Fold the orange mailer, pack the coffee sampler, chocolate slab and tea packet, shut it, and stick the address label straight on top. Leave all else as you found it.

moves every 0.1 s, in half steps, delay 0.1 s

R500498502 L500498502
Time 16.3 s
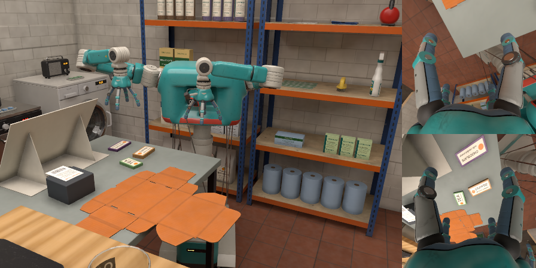C520 R410601616500600499600500492126t500427623i572500623m500572623r428500623e360561666 L502608591500600500400500507126t500573623i573500623m500427623r427500623e572566602

R502498500
R507502497500504498500
R514510488503512494500
R521520479505520493500e508500477
R531530470507528491500e513498468
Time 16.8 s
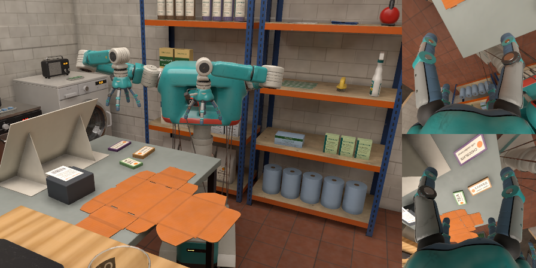C520 R412603615502600501599498486126t500427623i572500623m500572623r428500623e361562663 L502608592500600500400500507126t500573623i573500623m500427623r427500623e572566602

R538536465508536489500e518500460
R540546460510542489500e521502455
R541552456511546494500e528494450
R541558454510552498500e532494446
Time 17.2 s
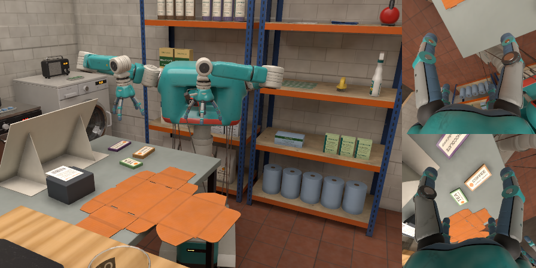C520 R419610607510599505593493464126t500427623i572500623m500572623r428500623e364562656 L502608592500600500400500507126t500573623i573500623m500427623r427500623e572566602

R539562453510556500500e536492447
R531566454510558503500e540488449
R521566455507558507500e544484452
R511562455502556510500e543486456
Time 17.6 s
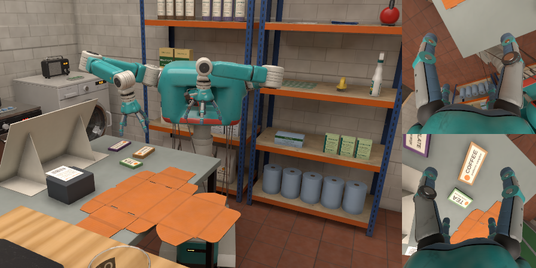C520 R427624597513599509571497429126t500427623i572500623m500572623r428500623e372560644 L502608591500600500400500507126t500573623i573500623m500427623r427500623e572566602

R500556458500552514500e542484462
R492548462496548514500e541484468
R485540463494542513500e536484475
R482530469494536511500e532486478
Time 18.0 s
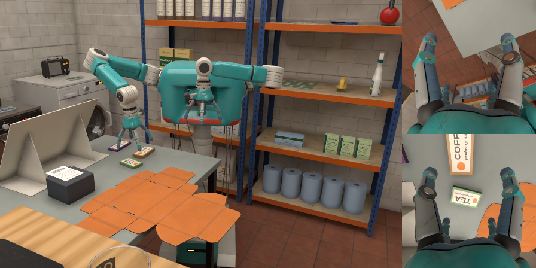C520 R427638586506600505534502406126t500427623i572500623m500572623r428500623e383556634 L502609591500600500400500507126t500573623i573500623m500427623r427500623e572566602

R483520475495528509500e527488484
R488512484495520507500e518490491
R493504491495510503500e509496495
hold
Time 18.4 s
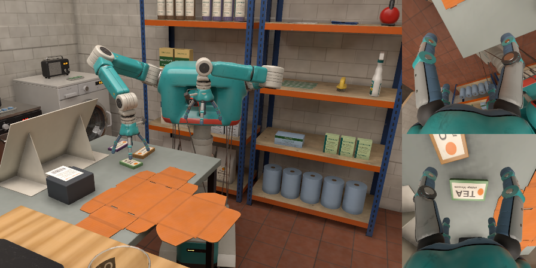C520 R424643581501600501517501401126t500427623i572500623m500572623r428500623e387554632 L502609591500600500400500507126t500573623i573500623m500427623r427500623e572566602

R500498502500500502500
hold
R500496502500500500500
R500502502t500505500i495500500m500495500r505500500
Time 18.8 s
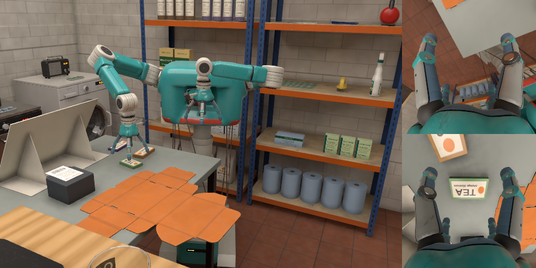C520 R424643581500600500515500401126t500427623i572500623m500572623r428500623e387553631 L502608591500600500400500507126t500573623i573500623m500427623r427500623e572566602

R499524504t500512500i488500500m500488500r512500500
R501544506t500511500i489500500m500489500r511500500
R499546504t500504500i499500500m500499500r501500500
R500536502t500502501i494500501m500494501r506500501
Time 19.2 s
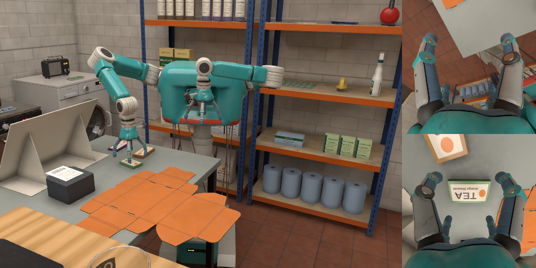C520 R424648581500600500515500401111t500438624i562500624m500562624r438500624e387556630 L502608591500600500400500507126t500573623i573500623m500427623r427500623e572566602

R502532502t500499500i497500500m500497500r503500500
R501530504t500501499i497500499m500497499r503500499
R500518502t500503499
Rt500503500i496500500m500496500r504500500
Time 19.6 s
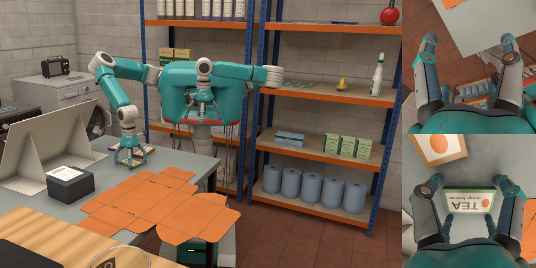C520 R424656581500600500515500401107t500439624i559500624m500559624r441500624e388561628 L502608591500600500400500507126t500573623i573500623m500427623r427500623e572566602

Rt500508501i489500501m500489501r511500501
Ri489500501r512500501
Rt500509500i486500500m500486500r515500500
Rt500508499i487500499m500487499r514500499
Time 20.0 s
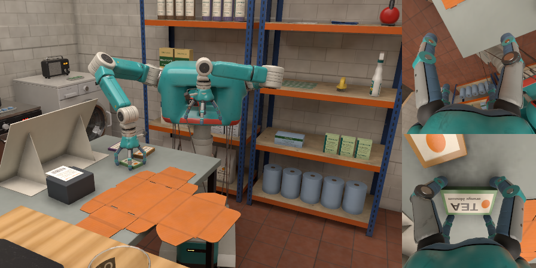C520 R424657581500600499515499401093t500446624i552500624m500553624r447500624e388561628 L502608592500600500400500507126t500573623i573500623m500427623r427500623e572566602

Rt500508499i488500499m500488499r513500499
Rt500509499i488500499m500487499r512500499
Ri488500499
hold
